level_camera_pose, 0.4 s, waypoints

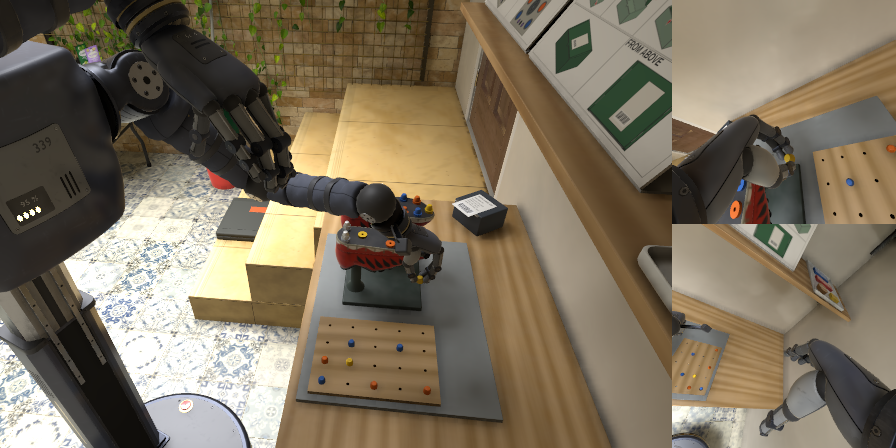R -105 230 415, 0 100 0, 89 0 -45, 96, tips 15 -12 123, 21 106 124, 4 106 125, -13 107 122, -28 104 102. L 180 647 654, 0 100 -1, -97 0 -23, 8, tips 16 -34 124, 24 -58 125, 7 -56 125, -10 -43 58, -22 -41 52. Base. Camera 843, 0 61 79, 100 0 0
R474558354500600500589500455096t500500500i500500500m500500500r500500500l500500500 L545662414500600499403500477008t500500500i500500500m500500500r500500500l500500500 B500500500

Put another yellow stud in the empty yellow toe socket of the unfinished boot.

L553650434500600499402500480000t500493498i499502499m500503499
